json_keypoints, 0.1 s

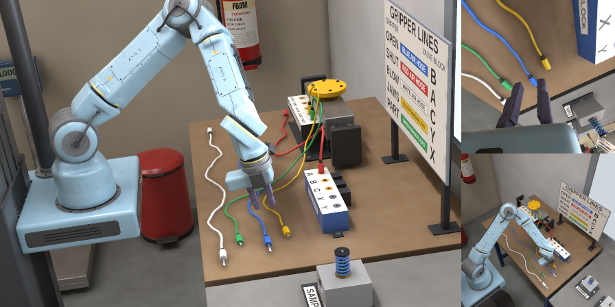R 498 -224 86, 19 -4 -98, 96 -19 20, 24. Camera 370 -1591 870, 4 90 -43, 99 -9 -11
{"arm": {"points": [474.9, -219.2, 203.6, 476.9, -219.7, 81.6, 519.6, -228.2, 90.4]}}

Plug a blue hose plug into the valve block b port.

{"arm": {"points": [482.8, -218.3, 186.8, 473.4, -231.7, 65.8, 517.3, -235.8, 71.0]}}
